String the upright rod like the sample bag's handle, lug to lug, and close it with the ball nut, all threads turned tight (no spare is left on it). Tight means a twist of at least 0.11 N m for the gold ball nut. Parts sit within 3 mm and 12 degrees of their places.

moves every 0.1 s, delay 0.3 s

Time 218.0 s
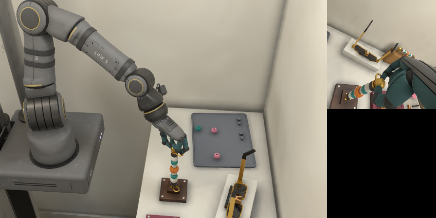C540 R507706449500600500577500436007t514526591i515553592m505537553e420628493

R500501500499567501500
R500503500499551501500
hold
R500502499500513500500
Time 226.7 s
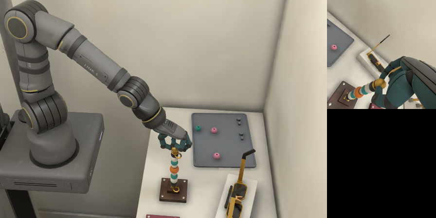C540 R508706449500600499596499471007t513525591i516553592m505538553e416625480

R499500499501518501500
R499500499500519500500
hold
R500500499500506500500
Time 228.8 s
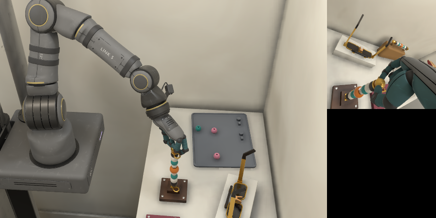C540 R507706449500600500564500423007t514525590i516553592m505538553e423631500

hold
hold
hold
R500500499501523501500
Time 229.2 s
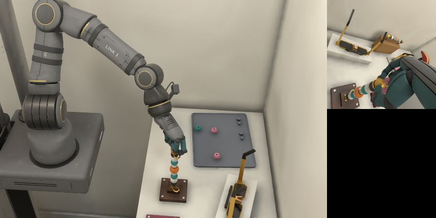C540 R507706449500600499552499414007t514526590i516553592m505538553e426634505

R500500499501542500500
R500501500500542500500t506519488
hold
R499501500500512501500
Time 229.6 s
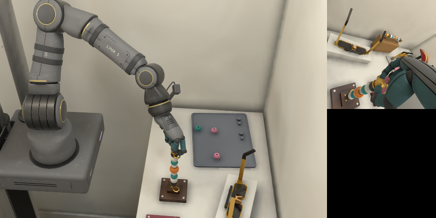C540 R507706449500600500547500412007t514525590i516553592m505538553e427635506

hold
hold
R500500499
hold
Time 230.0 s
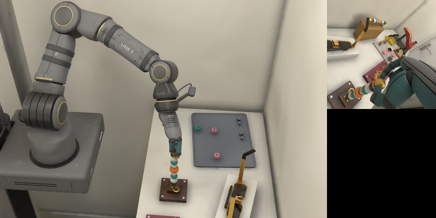C540 R507706450500600500514500401007t515525591i516553592m505538553e435642514

R500500499500499500500t505515492i502485492
R500500499500493500500t502506498i500495498
R500501500500488500500t499500500i501500500
R500501500500488500500t498499500i501502500
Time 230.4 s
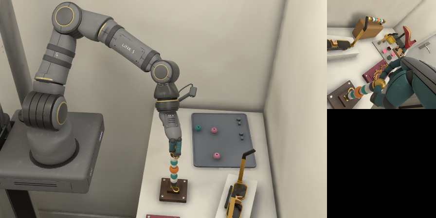C540 R507706450500600500513500401008t515525591i515553592m505538553e435642514

Rt498497500i501503500
Rt499496500i501504500
Rt499494500i500505500m500500501
Rt499496500i499504500m500499505
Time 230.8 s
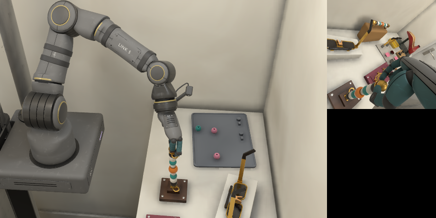C540 R507706450500600500523500403008t515525591i516553592m505538553e433641513

Rt499498500m500498506
Ri498501500m500499506
Rt500505500i499495500m500500506
R501499498
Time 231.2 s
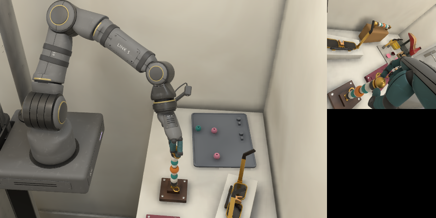C540 R507706450500600500524500403016t514519591i515559592m505537557e432640512

Ri500495500
Ri501495500
Rt500499500i500499500
Rt500505497i501493496m500500499
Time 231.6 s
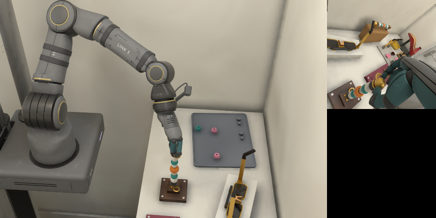C540 R507706450500600500524500403010t514523591i514555592m505536562e432640512

Rt502513493i503487491m500500497
Rt502519490i504482488
Ri503484490m500500497
Rt502519490i503482489m500500497
hold
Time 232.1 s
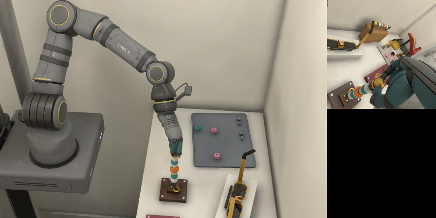C540 R507706450500600500524500403008t515524590i516552591m505537561e432640512

Ri504481489m500500497
hold
hold
Ri504481488m500500498
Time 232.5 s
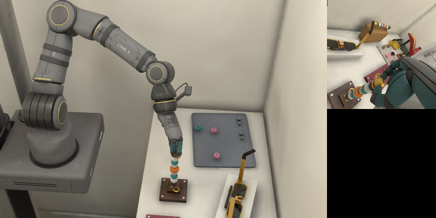C540 R507706450500600500524500403007t514525590i515552591m505537557e432640512

hold
hold
Rm500501498
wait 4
R500500499501507500500
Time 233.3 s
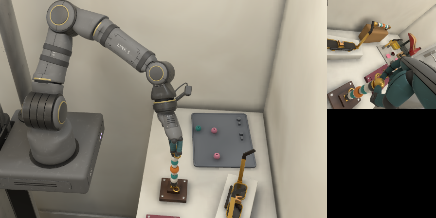C540 R507706450500600499524500403007t515525591i515552592m505538553e432640512

R500500499501518500500
R501500500500529500500
R501500500500536500500
R500500500500533500500
R500500499500522500500
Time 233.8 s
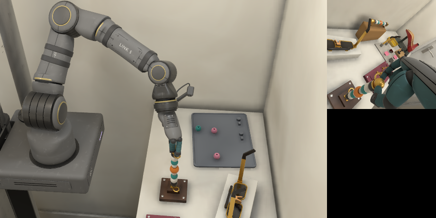C540 R507706449500600500515500401007t514525591i515552592m505538553e434641513

hold
hold
hold
hold
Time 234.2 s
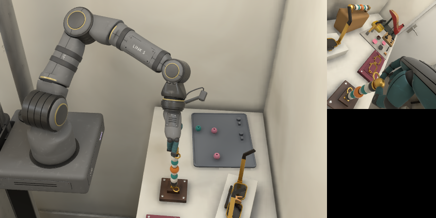C540 R507706450500600500483500401007t511525590i516552592m505538553e442648516

R500500499500508500500t507519489
R500500500500515500500
R500500500500515500500
R501500500
Rt506517490i503484490
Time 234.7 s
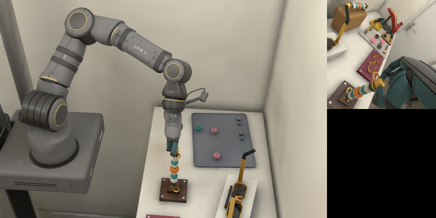C540 R507706450500600500480500402007t511525590i516552592m505538553e443648516

Rt505519489i503482489
hold
hold
R500500499500508500500t505519488
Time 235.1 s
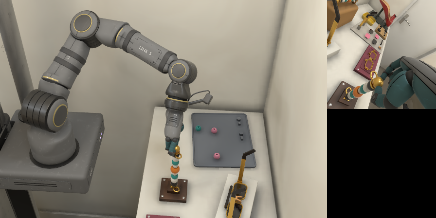C540 R507706450500600500468500405007t513525591i515551591m505538553e446651516

R500500499500515500500
R501500499500515500500
hold
hold
hold
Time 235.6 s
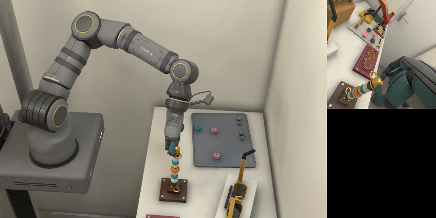C540 R507706450500600500462500407007t513525591i516551592m505538553e448652516

R501500499t505520488i504481488
hold
Rt503515492i503486492
R502499498t501506497i501495497
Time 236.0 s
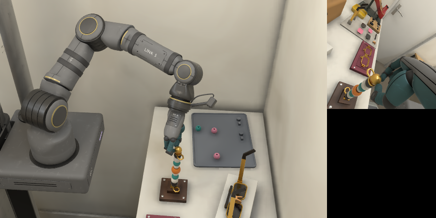C540 R507706450500600500455500411003t516528590i516549591m505538553e450653515

R502498498t500500499i500501499
R502497498t500498499i500502499
R502496498t500497500i500503500
Rt501497500i500502500
Rt501494501i500507500m500500501
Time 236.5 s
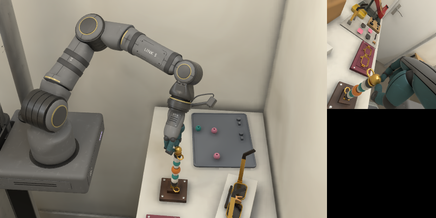C540 R507706450500600500454500411004t515527590i515550591m505538553e450653515

Rt499491500i499511499m500499505
Rt499494500i499509500m500498506
Ri499504500m500499506
Rt499500500m500500505
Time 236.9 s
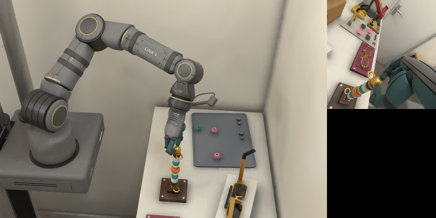C540 R507705450500600500455500411011t515522590i515555592m505538553e450653515

hold
hold
R500502500501498500500t500502500i500498500m500500502
R500504500501495500500t500503499i500497499m500500501
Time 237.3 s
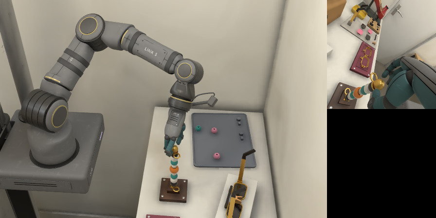C540 R507705450500600500455500411018t514518590i514561591m505536561e450653515

R500504500500485500500t500502500i500499500
R500502499500474500500t500504499i500497499m500500499
R500500499500465500500t500500501i500500501m500501500
R500500499500460500500
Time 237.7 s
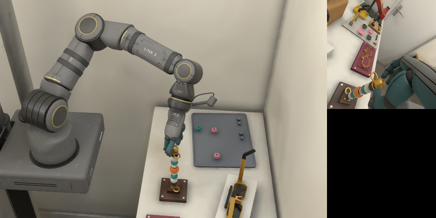C540 R507706450500600500457500410015t514520590i514559591m505536562e450652515

R500500499500458500500m500500501
R500500499500460500500t500499500
R500500499500470500500
R500501499
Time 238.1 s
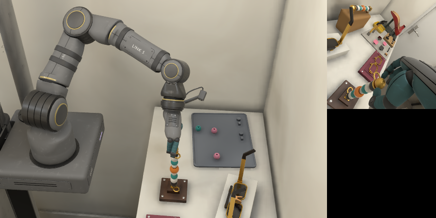C540 R507706450500600500492500400015t514520591i514558592m505537562e442647516

hold
hold
hold
hold
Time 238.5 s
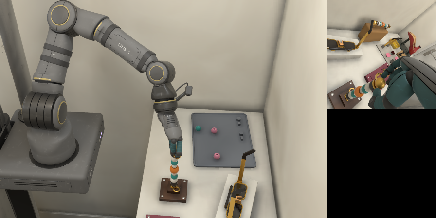C540 R507706450500600500523500403015t514520590i514559592m505537563e433640512

Rt501505500i501495500
hold
R500499499i501495500
Ri500495500
Rt500501499i500496498m500500499
Rt501509496i502489494m500500497
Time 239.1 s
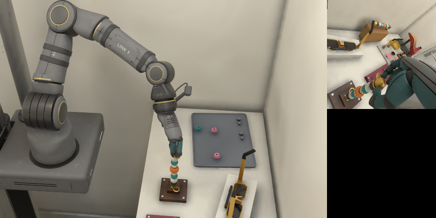C540 R507706450500600500524500403010t514523591i515555592m505537563e432640512

Rt502517491i504484489
Rt502518490i504484489m500500497
Rt502520490i504482489m500500497
Ri504481489
Rt502520489m500500497
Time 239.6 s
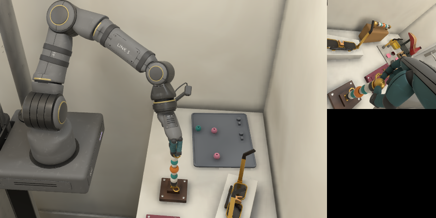C540 R507706450500600500524500403007t515524590i515552591m505537560e432640512

Ri504481488
hold
Rm500500498
hold
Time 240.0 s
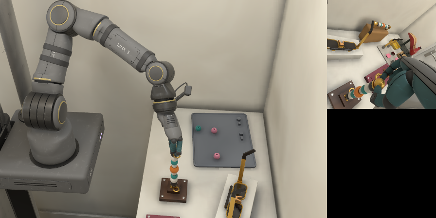C540 R507706450500600500524500403007t515525591i515552592m505537557e432640512

hold
Rm500501498
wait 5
R501500499500506500500
R500500499500518500500
R501500499500529500500
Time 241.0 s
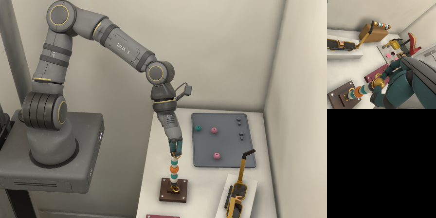C540 R507706450500600500524500403007t515525591i515552592m505538553e432640512

R500500500500536500500
R500500500500533500500
hold
hold
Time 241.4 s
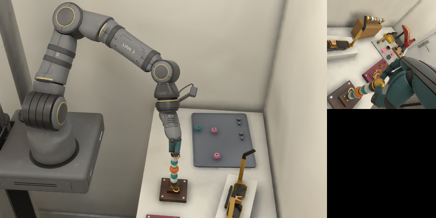C540 R507706450500600500500500400007t512525591i515552592m505538553e438645515

R500500499
hold
hold
R500500499500509500500t508519488
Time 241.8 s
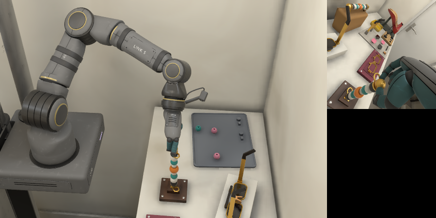C540 R507706450500600500482500402007t510526591i516552592m505538553e443648516

R500500499500515500500
R500500499500515500500
hold
hold
hold
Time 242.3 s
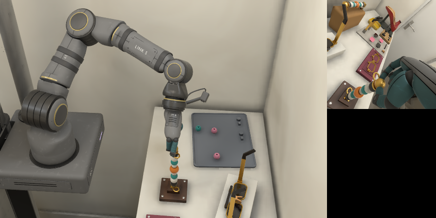C540 R507706450500600499473500404007t511526590i516552592m505538553e445650516

hold
R501500500501499500500t505515492i502485492
R501500500501495500500t502505498i501495498
R500500500501485500500t499499500i499500500
R500500499500474500500t499499500i498501500
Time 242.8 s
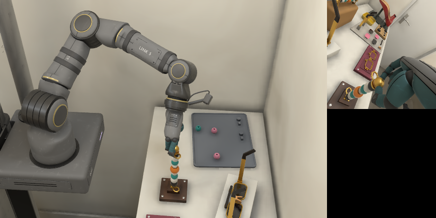C540 R507706450500600500468500405007t512526591i516552592m505538553e446651516

R500501499500461500500t499498500i499502500
R500501498500453500500t500497500i500503500
R500501499500462500500t500494501i500506500m500500501
R500501499500477500500t501496500i499505500m500499505
